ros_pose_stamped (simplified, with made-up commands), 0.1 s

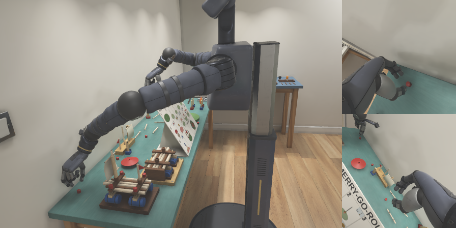R 450 -149 313, 0 0 -100, 90 43 0, 20, tips 16 30 124, 24 64 126, 7 64 125, -10 40 66, -22 39 59. L 656 372 60, 0 0 -100, -62 -78 0, 27, tips 15 -26 124, 24 -68 125, 6 -68 125, -10 -40 66, -21 -39 60. Base. Camera 31 1064 620, 25 -91 -33, -97 -24 -7
right_pose: {position: {x: 0.4502, y: -0.1495, z: 0.3132}, orientation: {x: 0.533, y: 0.846, z: -0.002, w: 0.000}}
right_gripper: {position: 0.0196}
right_thumb: {thumb_x: 0.0155, thumb_y: 0.0296, thumb_z: 0.1242}
right_index: {index_x: 0.0241, index_y: 0.0641, index_z: 0.1257}
right_middle: {middle_x: 0.0067, middle_y: 0.0642, middle_z: 0.1251}
right_ring: {ring_x: -0.0096, ring_y: 0.0399, ring_z: 0.0658}
right_little: {little_x: -0.0216, little_y: 0.0394, little_z: 0.0591}
left_pose: {position: {x: 0.6557, y: 0.3720, z: 0.0598}, orientation: {x: 0.944, y: -0.331, z: -0.002, w: 0.001}}
left_gripper: {position: 0.0268}
left_thumb: {thumb_x: 0.0146, thumb_y: -0.0262, thumb_z: 0.1243}
left_index: {index_x: 0.0239, index_y: -0.0680, index_z: 0.1252}
left_middle: {middle_x: 0.0060, middle_y: -0.0680, middle_z: 0.1249}
left_ring: {ring_x: -0.0097, ring_y: -0.0403, ring_z: 0.0658}
left_little: {little_x: -0.0213, little_y: -0.0389, little_z: 0.0596}
base: {forward: 0.0000, left: 0.0000, turn_left: 0.000}

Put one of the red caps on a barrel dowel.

right_pose: {position: {x: 0.4500, y: -0.1496, z: 0.3130}, orientation: {x: 0.533, y: 0.846, z: -0.002, w: 0.000}}
right_gripper: {position: 0.0197}
right_thumb: {thumb_x: 0.0154, thumb_y: 0.0295, thumb_z: 0.1242}
right_middle: {middle_x: 0.0066, middle_y: 0.0639, middle_z: 0.1251}
right_ring: {ring_x: -0.0096, ring_y: 0.0399, ring_z: 0.0656}
right_little: {little_x: -0.0214, little_y: 0.0395, little_z: 0.0587}
left_pose: {position: {x: 0.6540, y: 0.3707, z: 0.0367}, orientation: {x: 0.944, y: -0.331, z: -0.002, w: 0.001}}
left_gripper: {position: 0.0267}
left_thumb: {thumb_x: 0.0147, thumb_y: -0.0262, thumb_z: 0.1242}
left_ring: {ring_x: -0.0097, ring_y: -0.0403, ring_z: 0.0659}
left_little: {little_x: -0.0207, little_y: -0.0388, little_z: 0.0591}
